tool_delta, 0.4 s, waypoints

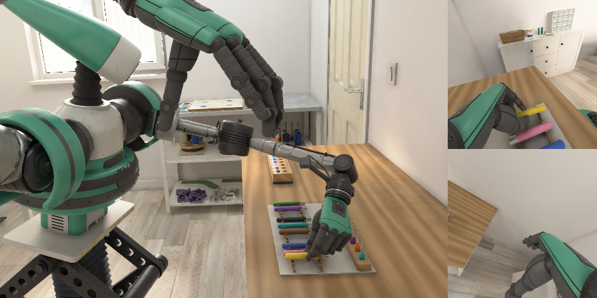R -13 88 409, 0 100 0, 97 0 -26, 96, tips 15 -12 123, 21 106 124, 4 106 125, -13 107 122, -28 104 102. L 166 482 788, -49 87 -7, 2 9 100, 2, tips 15 -35 124, 16 -59 125, 6 -44 70, -10 -40 62, -20 -39 55. Base. Camera 522, -1 28 96, 100 5 0

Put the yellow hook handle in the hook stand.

R500499500500500500500 L527543450497491493498t501492498i501508498m500500496r500500496l500500497 B500500500
